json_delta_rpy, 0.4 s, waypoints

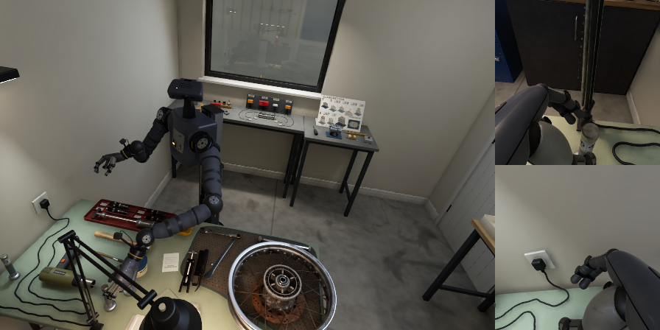R 518 -101 254, 71 41 -57, 50 -87 0, 47, tips 15 16 124, 24 77 125, 6 78 125, -10 40 66, -21 39 60. L 698 501 135, 56 -30 -77, -47 -88 0, 46, tips 15 -16 124, 24 -77 125, 6 -78 126, -10 -40 66, -21 -40 59. Base. Camera 786 1260 1157, -59 -60 -54, -75 65 11

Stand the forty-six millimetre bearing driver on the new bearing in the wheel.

{"right": {"position": {"x": -0.1, "y": 0.1, "z": 0.1}, "thumb": {"thumb_x": 0.1, "thumb_y": -0.2, "thumb_z": 0.0}, "index": {"index_x": 0.0, "index_y": -0.5, "index_z": 0.0}, "ring": {"ring_x": -0.1, "ring_y": 0.1, "ring_z": -0.2}, "little": {"little_x": 0.3, "little_y": -0.1, "little_z": 0.1}}, "left": {"position": {"x": 9.4, "y": -4.8, "z": -12.6}, "rotation": {"roll": 0.1, "pitch": -0.1, "yaw": 0.1}, "grip": 0.49, "thumb": {"thumb_x": 0.0, "thumb_y": 0.5, "thumb_z": 0.2}, "index": {"index_x": 0.2, "index_y": 0.2, "index_z": 0.1}, "middle": {"middle_x": 0.0, "middle_y": -0.2, "middle_z": 0.0}, "ring": {"ring_x": 0.0, "ring_y": 0.1, "ring_z": 0.0}, "little": {"little_x": 0.3, "little_y": -0.1, "little_z": -0.3}}}
